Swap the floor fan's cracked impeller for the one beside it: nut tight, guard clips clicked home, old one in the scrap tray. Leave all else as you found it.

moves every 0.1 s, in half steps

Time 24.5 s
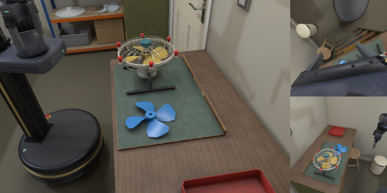C539 R401576429499600500516500599110e358497499

hold
B502497501
B507488503
B513476506
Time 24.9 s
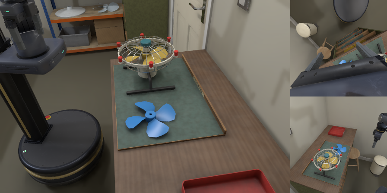C539 R403576426500600500515500599110e359497497

R502502495 B520465508
B525457510
B529450512
B531447513
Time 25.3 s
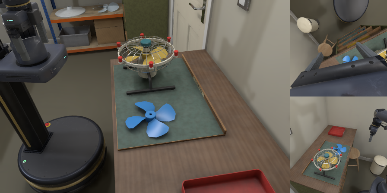C539 R414576407500600500512500599110e367497479

B532446514
B531448513
B527454512
B523460510
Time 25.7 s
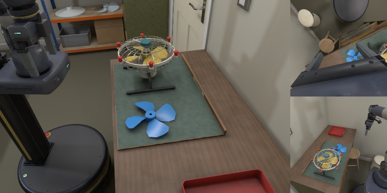C539 R428577387499600500508500600110e378497456

B518469508
B512480505
B505491502
B503493501
